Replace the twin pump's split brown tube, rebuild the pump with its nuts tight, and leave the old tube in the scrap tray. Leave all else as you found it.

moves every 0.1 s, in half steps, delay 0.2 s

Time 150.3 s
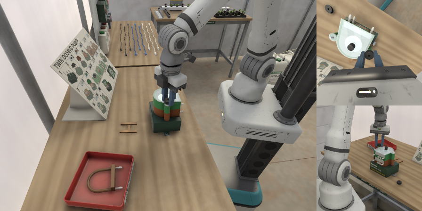C540 R513608381501600500565500424025e582501418

R498502501500474500500
R498502501500430500500
R500500500500396500500
R500498500500384500500
R500498500501382497500
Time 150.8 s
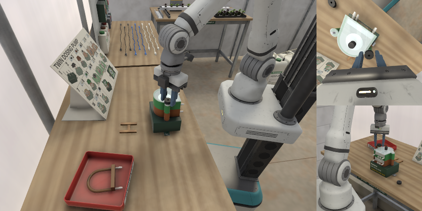C540 R513608381500600500579500439035e582501418

R500500500501382497500
R500500500500382500500
R501500502500382500500
R501500502500382500500
R500500500502380499500
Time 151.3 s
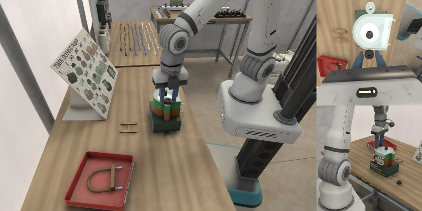C540 R513607381500600500596500527035e582500418

R500500500502380499500
R502498499501382497500
R500500500501382497500
R500500500500382500500
R500500500500382500500
